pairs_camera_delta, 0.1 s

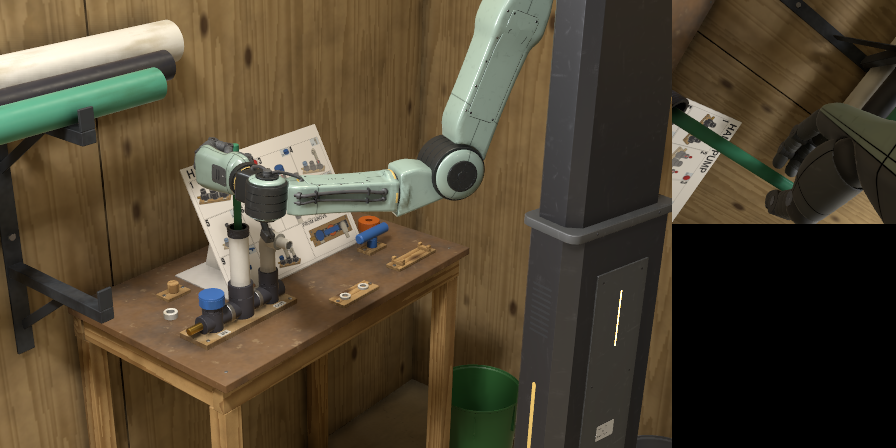R -197 -126 1971, 19 -38 91, -98 -10 16, 27, tips 19 33 149, 30 79 150, 8 80 150, -13 48 80. Base. Camera 1801, 0 -92 -40

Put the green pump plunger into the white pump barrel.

position x=+0 y=+0 z=+0 rotation rx=+0.1 ry=+0.0 rz=+0.0 grip=-6 thumb thumb_x=+0 thumb_y=+5 thumb_z=+0 index index_x=+1 index_y=-3 index_z=+0 middle middle_x=+0 middle_y=-4 middle_z=+0 ring ring_x=+0 ring_y=+1 ring_z=+0 | base forward=+0 left=+0 turn_left=+0.0
